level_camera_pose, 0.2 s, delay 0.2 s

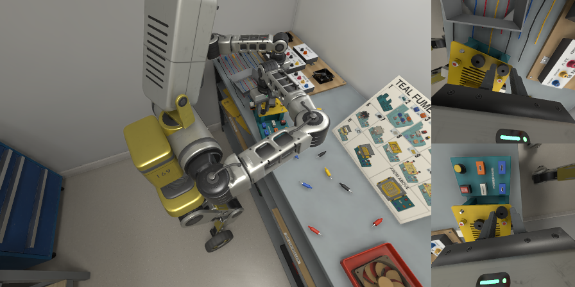R 140 685 618, 0 100 0, -94 0 -33, 30. L 210 685 781, 0 100 0, 94 0 34, 30. Base. Camera 1640, -9 83 55, 99 10 0
R535671405500600500406500467030 L552671445500600500594500534030 B500500500

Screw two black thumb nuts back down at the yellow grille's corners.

R535671405500600500451500413000 L553671445500600500549500587000
